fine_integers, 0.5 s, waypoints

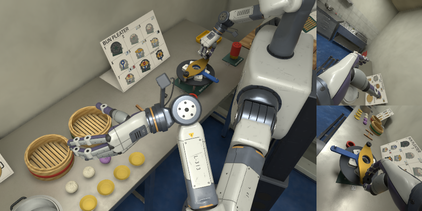R 334 -563 135, 0 0 -100, 63 78 0, 22, tips 15 25 124, 24 63 125, 6 63 125, -10 42 57, -22 41 51. L 438 474 666, 98 -4 -22, -3 -100 4, 96, tips 15 12 123, 21 -106 124, 4 -106 125, -13 -107 122, -28 -104 102. Base. Camera 158 839 1220, 20 -64 -74, -94 -35 4
33440,-56281,13498,-10440,-29622,38,2240,1461,2546,12444,2371,6253,12523,599,6320,12503,-990,4169,5659,-2160,4117,5103,43772,47400,66627,24143,55,19316,9600,1501,1196,12309,2112,-10565,12424,398,-10618,12530,-1257,-10691,12154,-2816,-10436,10223,0,0,0

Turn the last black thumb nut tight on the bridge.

33323,-56426,13459,-19538,-24567,27,691,1761,4047,12044,2271,5753,12323,617,5682,12253,-1014,4216,5596,-2097,4084,5096,43824,47399,66656,24153,56,19312,9600,1500,1195,12310,2112,-10563,12425,398,-10617,12531,-1257,-10692,12153,-2816,-10436,10223,7,16,-2
